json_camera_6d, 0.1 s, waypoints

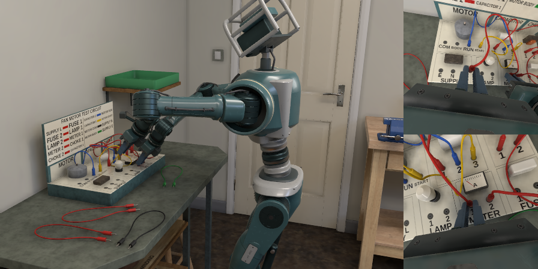R -272 120 1880, -54 71 45, 41 -25 88, 12. L -316 65 1692, -59 64 48, 45 -23 86, 11. Base. Camera 701, 1 -96 -27
{"right": {"position": [-0.272, 0.120, 1.880], "rotation": [-0.736, -0.658, 0.157, 0.408, -0.246, 0.879], "gripper": 0.012}, "left": {"position": [-0.316, 0.065, 1.692], "rotation": [-0.667, -0.729, 0.153, 0.450, -0.231, 0.863], "gripper": 0.011}, "base": [0.000, 0.000, 0.000]}

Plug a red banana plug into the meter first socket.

{"right": {"position": [-0.272, 0.129, 1.883], "rotation": [-0.741, -0.652, 0.160, 0.406, -0.246, 0.880], "gripper": 0.000}, "left": {"position": [-0.317, 0.065, 1.691], "rotation": [-0.667, -0.729, 0.156, 0.449, -0.225, 0.865], "gripper": 0.000}, "base": [-0.001, 0.000, 0.000]}
